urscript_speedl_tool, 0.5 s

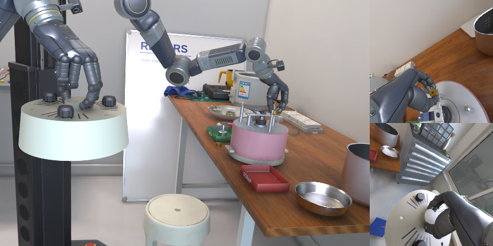R -189 154 631, 0 100 0, 89 0 -45, 32, tips 14 23 124, 24 69 125, 6 71 125, -10 43 56, -22 42 51. L 352 273 1220, 0 100 0, -89 0 -45, 15, tips 15 -33 124, 24 -63 125, 6 -62 125, -10 -42 57, -22 -42 51. Base. Camera 460, 2 28 96, 100 -9 0

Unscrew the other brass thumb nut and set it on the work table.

speedl(in_tool([0.000, 0.000, 0.000, 0.00, 0.00, 0.00]), a=5) # right
rq_move(211) # right
set_thumb([0.000, 0.000, 0.000]) # right
set_index([0.000, 0.000, 0.000]) # right
set_middle([0.000, 0.000, 0.000]) # right
set_ring([0.000, 0.000, 0.000]) # right
set_little([0.000, 0.000, 0.000]) # right
speedl(in_tool([0.000, -0.001, 0.000, 0.01, -0.01, -0.20]), a=5) # left
rq_move(255) # left
set_thumb([-0.001, 0.010, 0.003]) # left
set_index([0.000, -0.005, 0.002]) # left
set_middle([0.000, -0.005, 0.002]) # left
set_ring([0.001, -0.002, -0.002]) # left
set_little([0.000, 0.000, 0.000]) # left
set_base([0.000, 0.000, 0.000])
